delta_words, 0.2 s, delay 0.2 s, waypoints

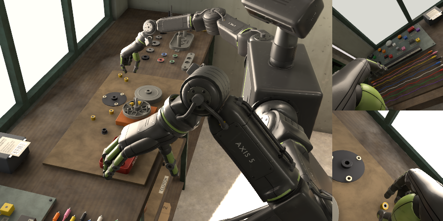R -154 890 1515, 0 100 -7, -100 0 -7, 13, tips 15 27 124, 15 67 126, 6 43 74, -10 41 66, -21 39 60. L -38 518 520, 0 100 0, 99 0 -12, 96, tips 15 12 123, 21 -106 124, 4 -106 125, -13 -107 122, -28 -104 102. Base. Camera 976, 1 59 81, 100 -1 0

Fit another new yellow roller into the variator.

R left 14 down 26 away 34 tipnear 19 cw 25 tipleft 3 open 1t500500500i500501500m500500500r500500500l500500500 L right 1 near 1 B500500500
